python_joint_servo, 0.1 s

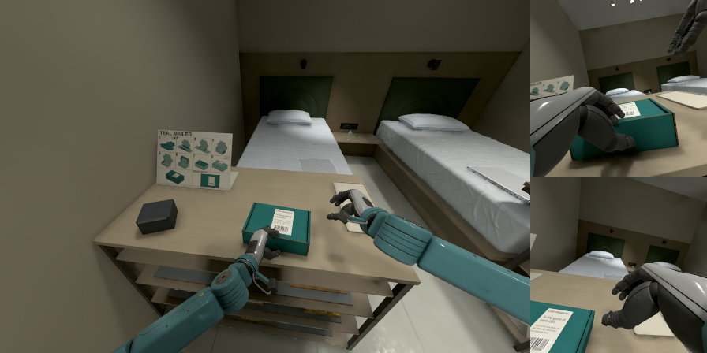R joints 55 51 -60 124 9 -68 103, 559 -172 211, 48 41 -78, 86 -41 32, 40, tips 15 18 126, 23 73 128, 4 74 128. L joints 22 18 -51 104 -29 -40 89, 517 -3 79, 48 -55 -69, -86 -15 -48, 39, tips 15 -20 126, 22 -74 127, 3 -74 127. Torso joints 316. Base. Head 4 34. Camera 153 6 591, 83 6 -56, 7 -100 0
right.servo_j([0.952, 0.882, -1.042, 2.161, 0.163, -1.180, 1.798])
right.gripper.move(0.040)
right.move_thumb(0.015, 0.018, 0.126)
right.move_index(0.023, 0.073, 0.128)
right.move_middle(0.004, 0.074, 0.128)
left.servo_j([0.387, 0.322, -0.883, 1.814, -0.514, -0.693, 1.558])
left.gripper.move(0.039)
left.move_thumb(0.015, -0.020, 0.126)
left.move_index(0.022, -0.074, 0.127)
left.move_middle(0.003, -0.074, 0.127)
torso.move(0.316)
base.move(0.000, 0.000, 0.000)
head.move(0.075, 0.592)

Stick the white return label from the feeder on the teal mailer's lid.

right.servo_j([0.966, 0.962, -1.005, 2.196, 0.239, -1.155, 1.778])
right.gripper.move(0.072)
right.move_thumb(0.015, 0.003, 0.124)
right.move_index(0.022, 0.090, 0.126)
right.move_middle(0.004, 0.089, 0.126)
left.servo_j([0.418, 0.433, -0.887, 1.948, -0.406, -0.758, 1.537])
left.gripper.move(0.072)
left.move_thumb(0.015, -0.003, 0.125)
left.move_index(0.021, -0.091, 0.125)
left.move_middle(0.004, -0.089, 0.125)
head.move(0.074, 0.593)
